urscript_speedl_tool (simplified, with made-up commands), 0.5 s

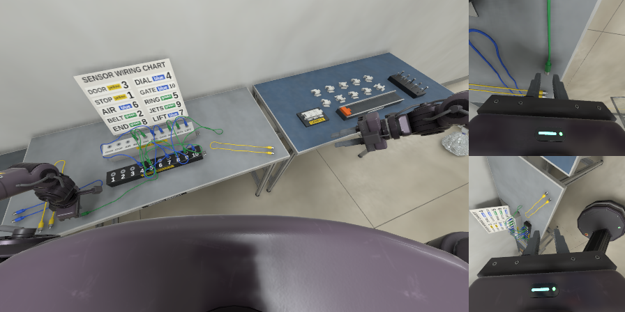R 367 456 326, -65 73 22, 54 64 -54, 28. L -634 662 117, -39 91 -17, 39 0 -92, 24. Base. Head 0 60. Camera 706, 0 87 50, 100 0 0

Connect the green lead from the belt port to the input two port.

right: speedl(in_tool([0.000, 0.000, 0.000, 0.00, 0.00, 0.00]), a=5)
right: rq_move(189)
left: speedl(in_tool([0.020, 0.001, 0.040, 0.00, 0.00, 0.02]), a=5)
left: rq_move(199)
set_base([0.000, 0.000, 0.000])
set_head([0.00, 0.00])
